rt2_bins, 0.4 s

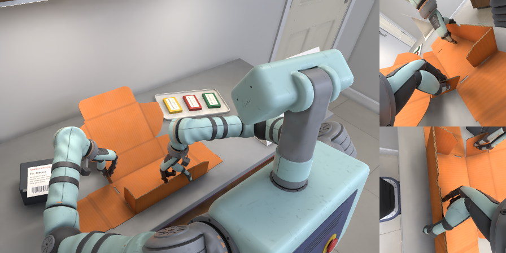R 403 -69 833, -38 -31 -87, 67 56 -49, 50, tips 18 -7 102, 13 76 106, 6 37 62. L 536 106 862, 0 -1 -100, 2 100 -1, 0, tips 13 -32 104, 18 -41 105, 4 -43 105. Base. Camera -118 450 1669, 54 -56 -63, -66 -75 10

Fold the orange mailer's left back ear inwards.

0 128 128 128 128 128 128 83 128 128 128 128 129 127 128 128 128 117 127 126 128 101 129 253 128 128 128 128 128 128 128 128 128 128 128 128
